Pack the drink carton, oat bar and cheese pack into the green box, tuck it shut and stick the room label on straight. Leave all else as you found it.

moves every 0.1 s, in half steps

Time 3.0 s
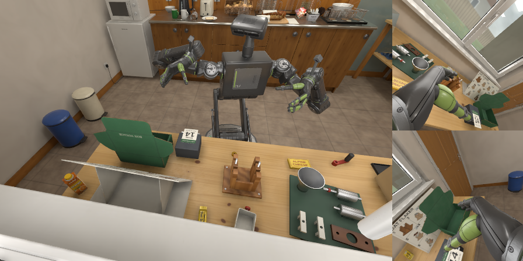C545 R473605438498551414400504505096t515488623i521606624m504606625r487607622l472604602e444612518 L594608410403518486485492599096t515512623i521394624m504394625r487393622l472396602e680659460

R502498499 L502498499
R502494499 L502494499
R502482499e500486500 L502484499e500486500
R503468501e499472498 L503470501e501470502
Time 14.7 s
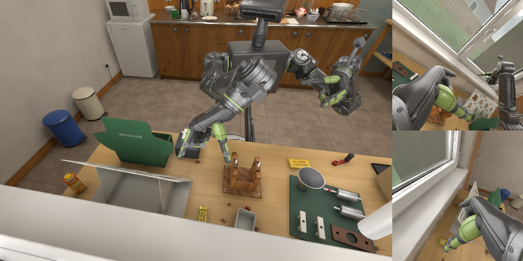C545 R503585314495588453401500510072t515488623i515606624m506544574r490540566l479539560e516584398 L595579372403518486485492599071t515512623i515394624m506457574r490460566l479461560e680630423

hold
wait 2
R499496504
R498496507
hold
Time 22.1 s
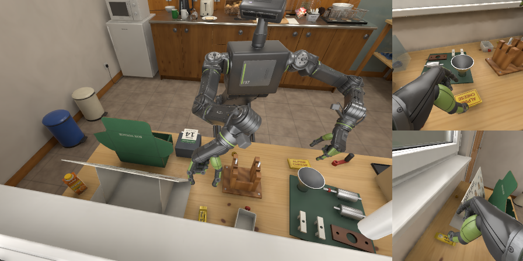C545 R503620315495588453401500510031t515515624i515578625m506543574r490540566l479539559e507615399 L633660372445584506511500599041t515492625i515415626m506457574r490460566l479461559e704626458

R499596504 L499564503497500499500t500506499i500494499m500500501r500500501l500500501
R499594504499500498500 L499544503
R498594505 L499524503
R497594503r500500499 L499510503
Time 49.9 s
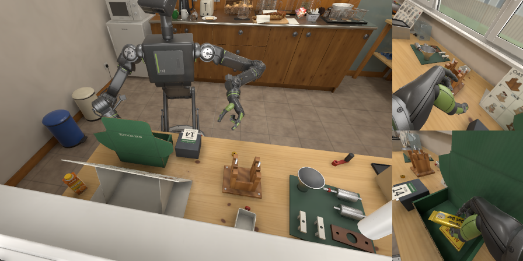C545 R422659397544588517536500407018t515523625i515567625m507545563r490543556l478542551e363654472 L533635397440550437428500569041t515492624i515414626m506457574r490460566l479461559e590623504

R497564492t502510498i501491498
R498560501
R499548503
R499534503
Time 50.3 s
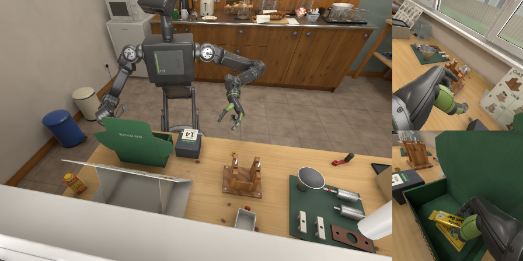C545 R422672396544588517536499407018t516523625i515567625m507545563r490543556l478542551e364658476 L533635397440550437428500569041t515492624i515414626m506457574r490460566l479461559e590623504

R499522503t501508499i501493499
R501510502t500503500i500498500
R501504502t500499500i500501500
Rt500497500i500503500
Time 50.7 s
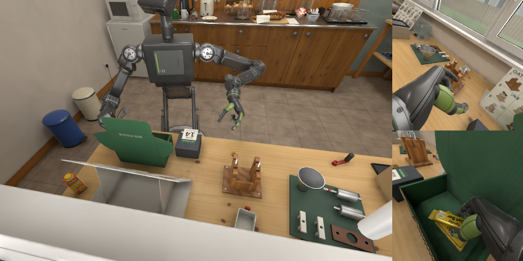C545 R422676396544588516536499407019t516522625i515568626m507545563r490543556l478542551e364659477 L533635397440550437428500569041t515492624i515414626m506457574r490460566l479461559e590623504

Rt500495500i500505500
Rt499495500i500506500m500499505r500498503l501499504 L496498501
Rt499498500i500504500m500499506r500497504l500499503
Rm500500506r500500505l501498505
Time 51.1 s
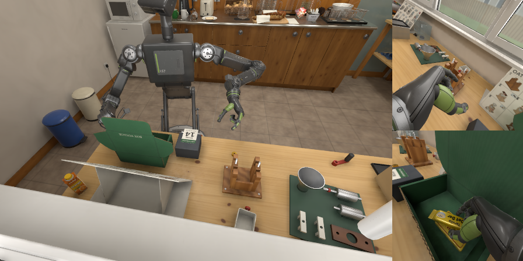C545 R422676396544588516536500407027t515518625i515575626m507544567r490541559l478541553e364659477 L533635397440550437428500569041t515492624i515414626m506457574r490460566l479461559e590624504

Rm499500506r500500503l500499503
Rm499500505r500500502
Rm500500504r500500502l500500502
Rr500500502
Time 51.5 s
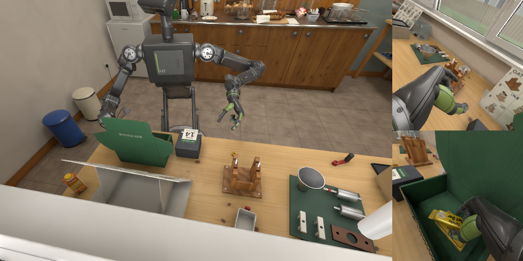C545 R422676396544588516536500407027t515518625i515575626m506544574r490541563l478539557e364659477 L532635397440550437428500569041t515492624i515414626m506457574r490460566l479461559e590624504

Rm500500501r500500502l501500502
R498498501r500500502
R498492501l501500501
R498480501l501500501
R498460501500500500500r500499501
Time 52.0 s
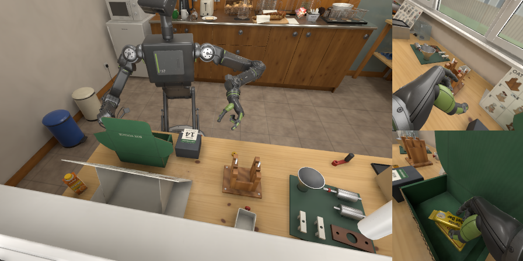C545 R422674396544588517536500407026t515518625i515575626m506544574r490541565l479539559e364658477 L532635397440550437428500569041t515492624i515414626m506457574r490460566l479461559e590624504

R496440501
R491428511499502498500
R484422522501506496500t500496500i500505500
R474426541500510494500t500484500i500517500
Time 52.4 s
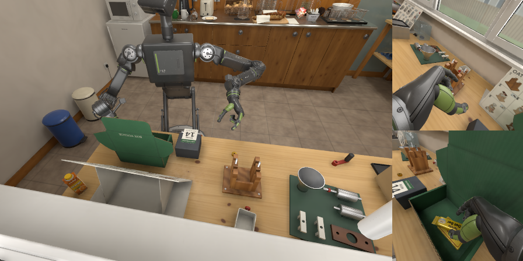C545 R420660398545588516534499406028t515517625i515576626m506544574r490540566l479539559e361654474 L532635397440550437428500569041t515492624i515414626m506457574r490460566l479461559e590624504

R462434555499514490500t500484500
R450446568498520488500e458500567
R436454573499522485500e459502584
R426460568499522485500e460498588
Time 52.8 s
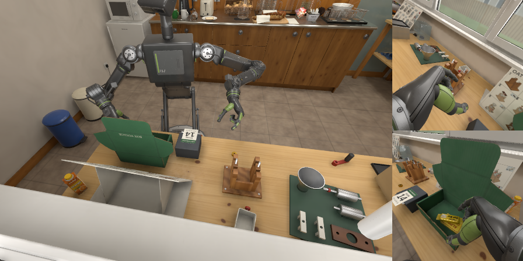C545 R410647412554584507520496402051t515502625i515592626m506544574r490540566l479539559e352654488 L532635397440550437428500569041t515492624i515414626m506457574r490460566l479461559e590623504

R419462553499522485500e469496583
R413468530499524485500e482498565
R411476505500524487500e492500545
R410486478500522487500
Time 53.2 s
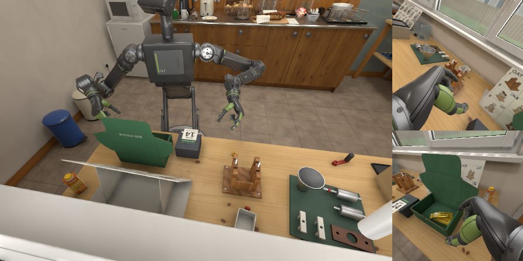C545 R392640418563578496501493400052t515501625i515592626m506544574r490540566l479539559e347653502 L532635397440550437428500569041t515492624i515414626m506457574r490460566l479461559e590623504

R415494455499522485500
R423504436497524486500
R433510424498524488500
R443516416498524488500
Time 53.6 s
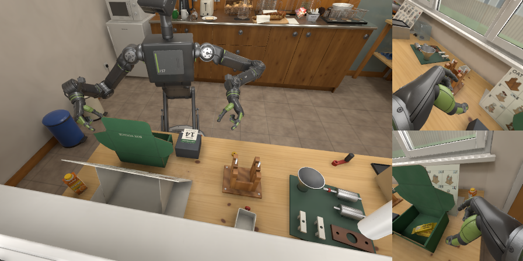C545 R376640405569570483484493402052t515501625i515592626m506544574r490540566l479539559e348653499 L532635397440550437428500569041t515492624i515414626m506457574r490460566l479461559e590623504

R448518412498524488500
R454520410498524488500
R457522407498526488500
R461524406498526488500
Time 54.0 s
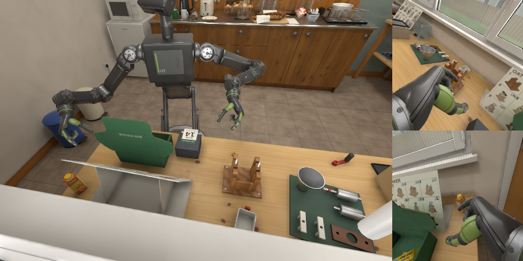C545 R365644385572563470466495406052t515501625i515592626m506544574r490540566l479539559e351653488 L532635397440550437428500569041t515492624i515414626m506457574r490460566l479461559e590623504

R465524406498524488500
R467524405498524488500
R470524407496524489500
R475522416497522491500
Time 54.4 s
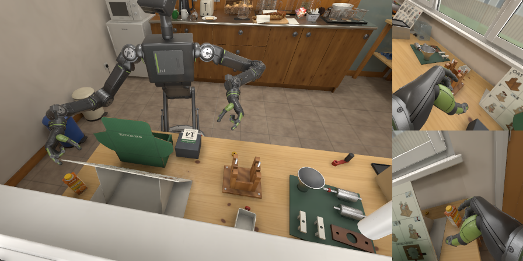C545 R357649363572555457450498414052t515501625i515592626m506544574r490540566l479539559e357651474 L532635397440550437428500569041t515492624i515414626m506457574r490460566l479461559e590623504

R480518429499520492500
R487512450498516494500
R493506468499510496500
R497502484
